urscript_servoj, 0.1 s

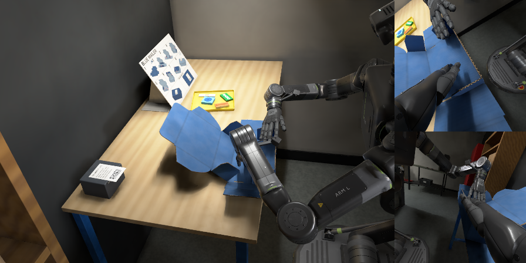R joints 30 49 -29 105 115 -74 -44, 356 -145 829, -35 46 -82, 25 88 39, 29, tips 56 104 74, 27 141 100, 4 154 101, -18 145 98, -40 122 86. L joints 63 32 -55 100 78 -94 -22, 433 111 826, -16 30 -94, -12 94 32, 30, tips 55 -104 74, 27 -144 96, 3 -154 101, -18 -145 97, -40 -123 85. Torso joints 224. Base. Camera 328 971 1649, 27 -78 -57, -96 -27 -9
servoj([0.5156, 0.8630, -0.5082, 1.8287, 2.0121, -1.2900, -0.7667]) # right
rq_move(179) # right
set_thumb([0.056, 0.104, 0.074]) # right
set_index([0.027, 0.141, 0.100]) # right
set_middle([0.004, 0.154, 0.101]) # right
set_ring([-0.018, 0.145, 0.098]) # right
set_little([-0.040, 0.122, 0.086]) # right
servoj([1.1070, 0.5531, -0.9686, 1.7416, 1.3565, -1.6487, -0.3756]) # left
rq_move(176) # left
set_thumb([0.055, -0.104, 0.074]) # left
set_index([0.027, -0.144, 0.096]) # left
set_middle([0.003, -0.154, 0.101]) # left
set_ring([-0.018, -0.145, 0.097]) # left
set_little([-0.040, -0.123, 0.085]) # left
set_torso([0.224])
set_base([0.000, 0.000, 0.0000])

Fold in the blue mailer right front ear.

servoj([0.6249, 0.8630, -0.5256, 1.8174, 2.0524, -1.3278, -0.6648]) # right
set_thumb([0.056, 0.103, 0.074]) # right
set_index([0.027, 0.142, 0.098]) # right
set_middle([0.004, 0.153, 0.102]) # right
servoj([1.1190, 0.5398, -0.9967, 1.7254, 1.3433, -1.6849, -0.3644]) # left
rq_move(215) # left
set_thumb([0.056, -0.104, 0.075]) # left
set_index([0.027, -0.143, 0.097]) # left
set_middle([0.004, -0.140, 0.116]) # left
set_base([0.000, 0.000, 0.0001])
